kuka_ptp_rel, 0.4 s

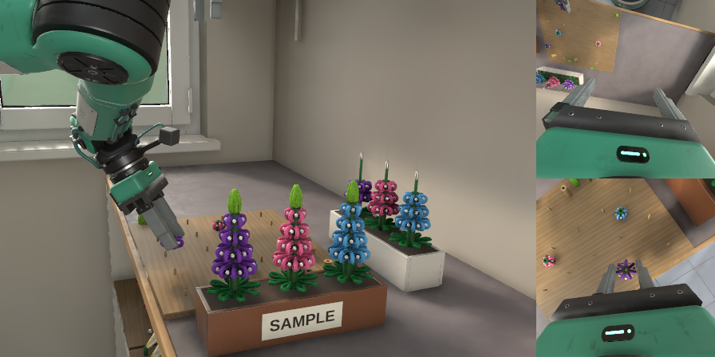R joints 97 46 -121 134 -133 84 123, 478 -234 63, 46 -23 -86, -44 -90 0, 37. L joints 118 18 -91 73 -67 104 -123, 626 61 431, 0 0 -100, 0 100 0, 110. Torso joints 604. Base. Camera 315 -996 358, 38 89 -25, 92 -39 2

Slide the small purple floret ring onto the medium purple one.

R: PTP_REL {A1 5.75, A2 -0.07, A3 3.13, A4 -9.90, A5 8.20, A6 -7.34, A7 -16.60}
R: GRIP(27.7)
L: PTP_REL {A1 0.14, A2 -0.07, A3 0.06, A4 -0.22, A5 0.07, A6 0.18, A7 -0.09}
SET_torso({t1 -2.0})
